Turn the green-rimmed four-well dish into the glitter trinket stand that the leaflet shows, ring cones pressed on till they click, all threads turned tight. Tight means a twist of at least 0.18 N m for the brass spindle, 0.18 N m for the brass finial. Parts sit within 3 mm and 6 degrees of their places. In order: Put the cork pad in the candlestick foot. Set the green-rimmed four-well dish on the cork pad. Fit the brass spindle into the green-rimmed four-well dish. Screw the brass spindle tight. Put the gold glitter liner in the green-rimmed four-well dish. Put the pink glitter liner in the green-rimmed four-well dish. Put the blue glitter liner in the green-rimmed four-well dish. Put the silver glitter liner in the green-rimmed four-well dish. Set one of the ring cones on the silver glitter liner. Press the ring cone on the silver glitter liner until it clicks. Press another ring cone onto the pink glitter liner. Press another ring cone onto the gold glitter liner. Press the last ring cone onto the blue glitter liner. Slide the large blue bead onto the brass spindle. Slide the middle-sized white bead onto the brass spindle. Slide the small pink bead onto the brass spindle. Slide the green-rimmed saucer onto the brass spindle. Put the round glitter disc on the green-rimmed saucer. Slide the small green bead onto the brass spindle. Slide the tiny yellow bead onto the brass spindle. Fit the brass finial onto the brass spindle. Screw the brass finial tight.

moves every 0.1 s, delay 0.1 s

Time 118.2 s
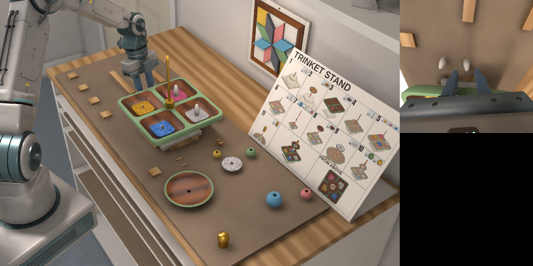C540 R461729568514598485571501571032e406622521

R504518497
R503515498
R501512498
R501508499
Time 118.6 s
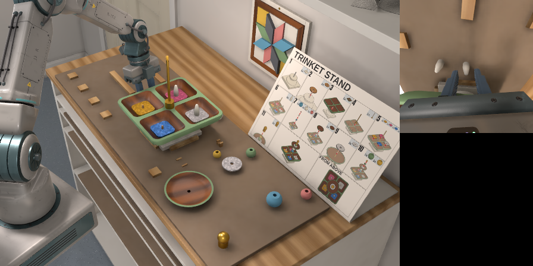C540 R462735567514598485571501570032e407624523

R501505499
hold
hold
R500500500500500500468
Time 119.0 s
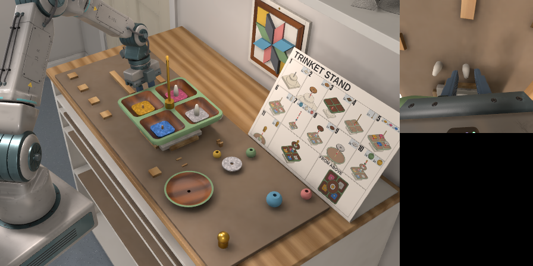C540 R462737567514598485571501571032e408625524

hold
hold
hold
R500498500
R499491501500498500500
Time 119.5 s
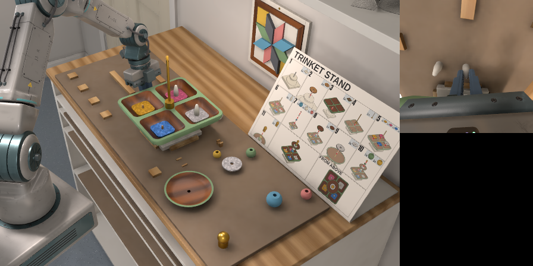C540 R462737567514598485571501571010e408625524

R496482503500496500500
R489471507500491500500
R482463510500486500500
R479456505500482500500
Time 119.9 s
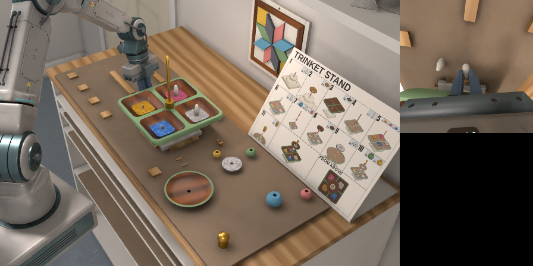C540 R460731568515598486567501575010e406622521

R481452494500480500500
R490453477500479500500
R500459464500479500500
R509472453500480500500
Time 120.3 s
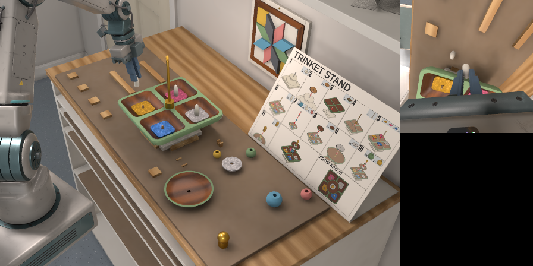C540 R453712567519598491544500590010e401610509

R515486450500480500500
R516504455499481500500
R514516466499484500500
R509521482499490500500
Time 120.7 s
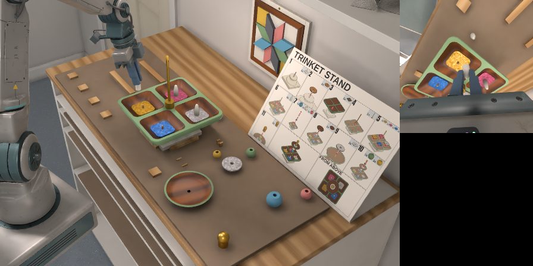C540 R458706548520598496518500598010e403599491

R504519493
R501512499500499500500
R500505500
hold
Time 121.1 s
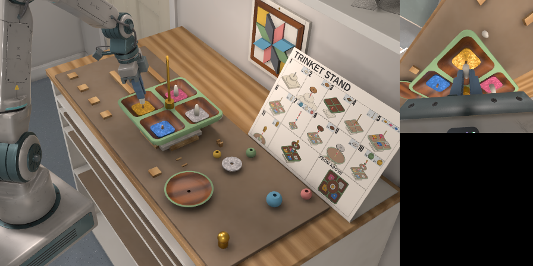C540 R460713543521598497509501600010e405600492

hold
hold
R500501500501500499500
R500503500502500499500
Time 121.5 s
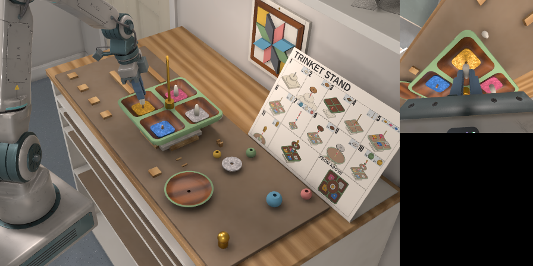C540 R460713543521598498509500600010e405600492

R500506500
R500508500
R500509501
R500509500
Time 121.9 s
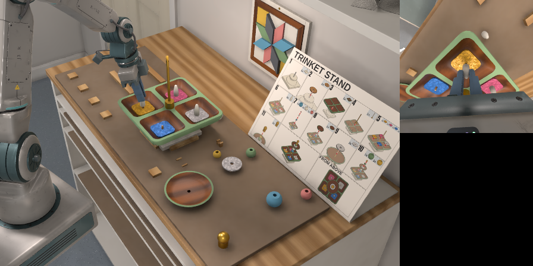C540 R460716543521598499509499600010e405600492

R500509500
R500509500
R500512500
R500515500
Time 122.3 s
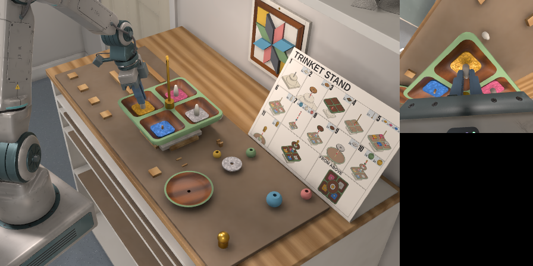C540 R460718543522598500509498600011e406601494

hold
hold
R500514500
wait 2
R500507500
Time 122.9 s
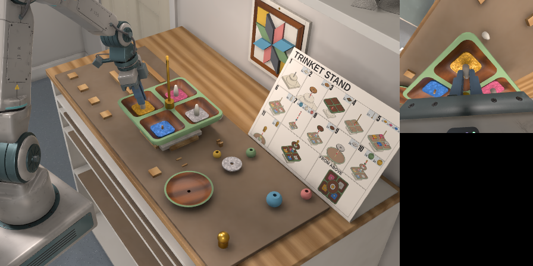C540 R460718543522597500509498600011e405601494

R500501500499500501513
R500500500
hold
R500499499
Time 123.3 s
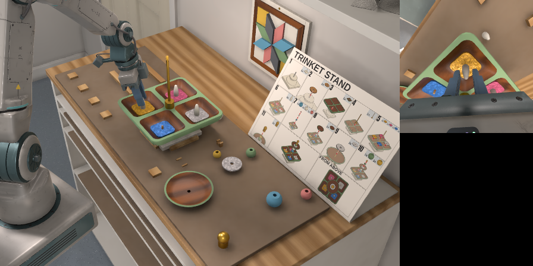C540 R460718543522598499509499600024e406601494

R500498499
R500491500
R499484500500499501500
R499480502500492502500
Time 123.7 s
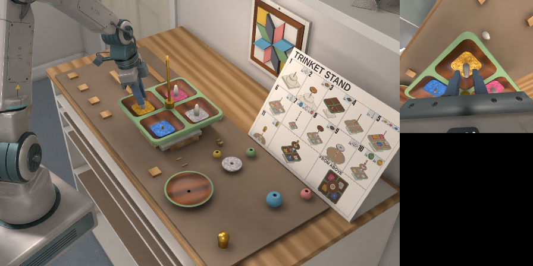C540 R460716543522598499509499600024e405600493

R498482505500482503500
R495483514499470505500
R491485523498460507500
R488491531497454508500
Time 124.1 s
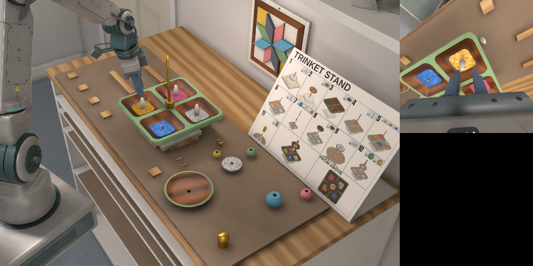C540 R458709547516599504479499598024e407598488

R486500533495451508500
R485508533493450508500
R485514531493450507508
R486520527492450505500
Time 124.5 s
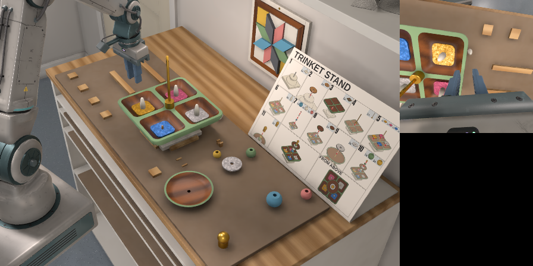C540 R453709560501600502423500564024e414602493

R487524521492450503500e512522532
R489529511491450501500
R491531501491451500500
R496528489491454498500
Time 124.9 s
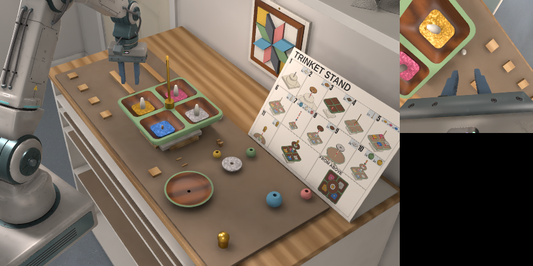C540 R448719567500599490400500500032e420610505

R500523482493458498500
R502517482495468498500
R502512487497479498500
R502506495498489498500
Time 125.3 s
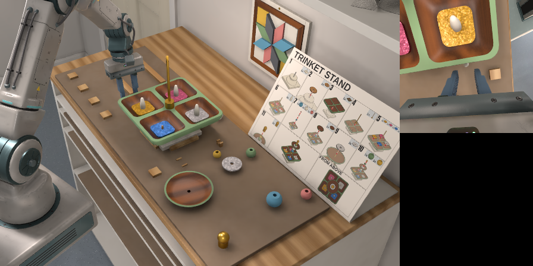C540 R448728561509598483413499451032e421613508

hold
R500500500
hold
hold
R502507499
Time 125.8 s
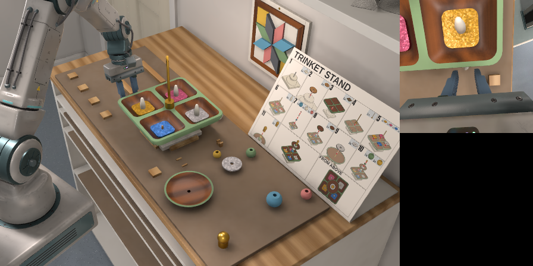C540 R448729560512598482416500445032e421613508

R503514498
R503518496
R502516497
R502512497
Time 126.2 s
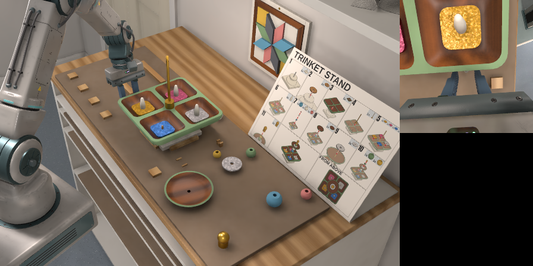C540 R449734559512598482416500445032e422615510

R502509498
R501505499
hold
hold
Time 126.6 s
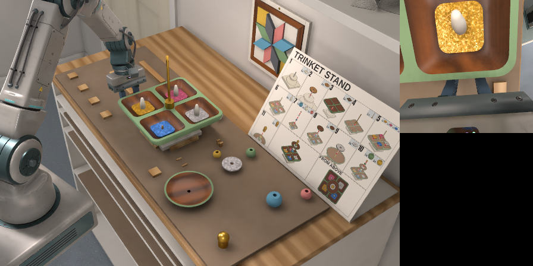C540 R450737558512598482416500445032e423617511

R500500500500500500468
hold
hold
hold
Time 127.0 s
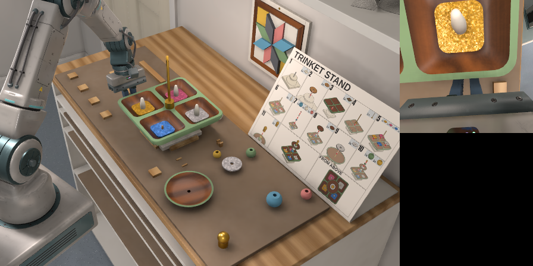C540 R450737558512598482416500445011e423617511

R500495500
R499487501
R497476506
R495466513500499500500
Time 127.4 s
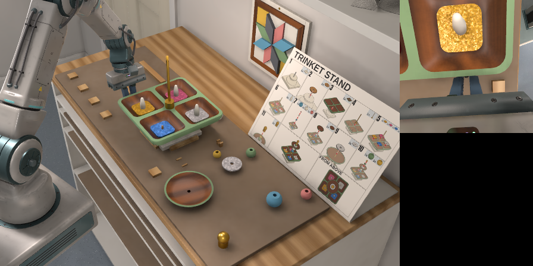C540 R449733559512598482416500445011e422615509

R493458514500495500500
R493453509500491500500
R495453495500488500500
R500456479500487500500
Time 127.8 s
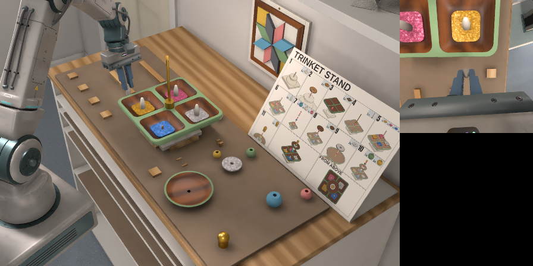C540 R447717563513598483421500439011e419610505

R505463465500486500500
R510469455500486500500
R514478450500486500500
R517485448499486500500
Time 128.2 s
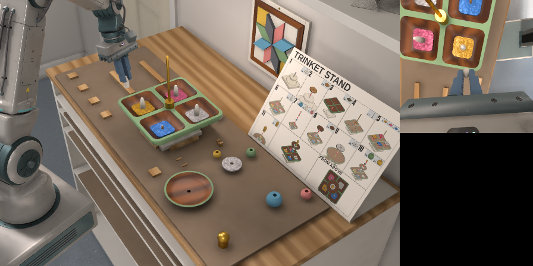C540 R449703549516598486434500425011e415600489

R520491449499486500500
R524495450499485500500
R528500451500488500500
R532506454500493500500
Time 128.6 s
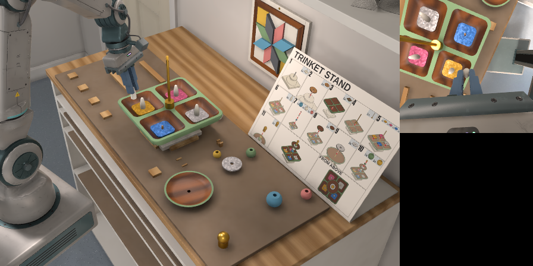C540 R457700528518598489451500413011e410593473

R535512464
R536518479
R532521494
R524521505
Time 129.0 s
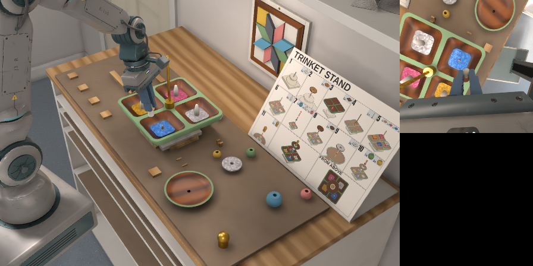C540 R470705516518598490454500411011e412593469

R515519508
R507517506
R502513502
hold
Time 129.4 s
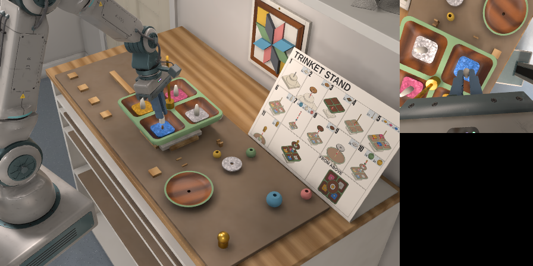C540 R476713518518598490454499411011e421597476

hold
hold
hold
R500501501
R500503501
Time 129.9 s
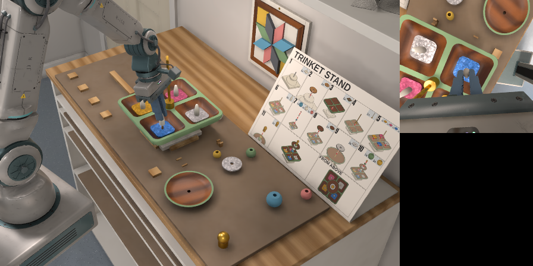C540 R476713518518598490454500411011e421597476

R500506501499500501500
R500508500
R500509500
R500509500
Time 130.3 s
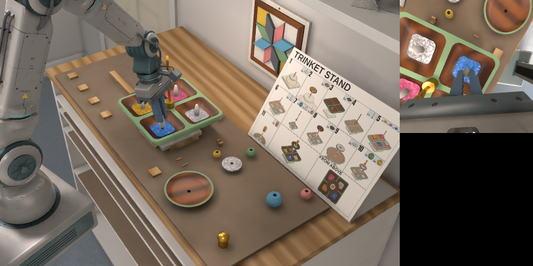C540 R476716518517598489454498411011e422597477

R500509500
R500509500
R500512500
R500515500
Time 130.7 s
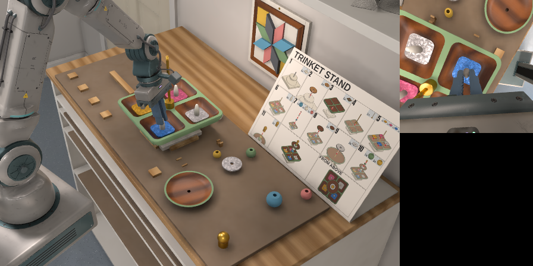C540 R476718518518598489454499411011e423598479

R500515500
R500515500500500501500
hold
hold
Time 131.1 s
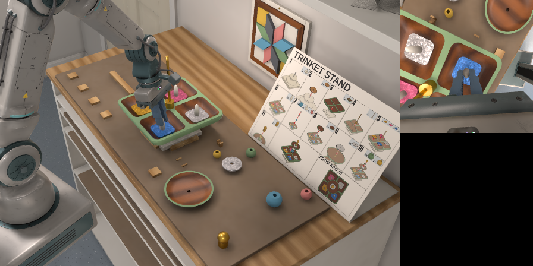C540 R476718518519598489454499411011e423598479

R500507500
R500502500500500501512
R500500500
hold
hold
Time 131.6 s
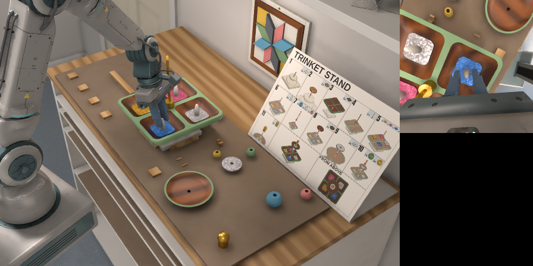C540 R476719518518598489454499411023e423599479

R500498500
R500491501
R501482499
R508479494500502499500
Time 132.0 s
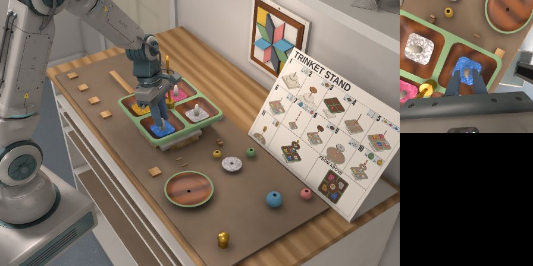C540 R476717518518598489454499411023e423598478

R517482487499504499500
R530491478498508498500
R541499471498510497500
R548507466498511496500
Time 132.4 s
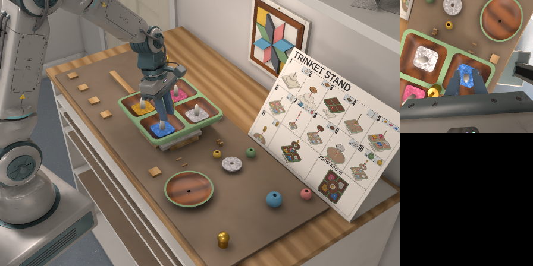C540 R482710514519597487449499414023e422597475

R549512465498511496500
R549515467498512496500
R549517468497512496534
R550519468497512496500
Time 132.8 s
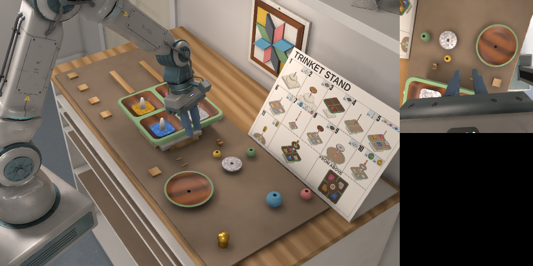C540 R500714500521596482436499423023e431600476

R549519469497512497500
R549518469497512497500
R549517469497511497500
R550516469497511496500e533528507
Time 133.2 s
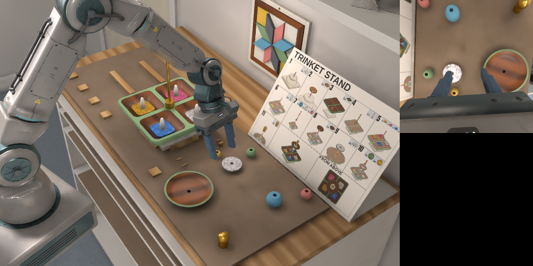C540 R522722485521594473423499437057e449612479

R549514468496511496500
R546511469496511497500
R541509470497510498500
R531507476498507498500
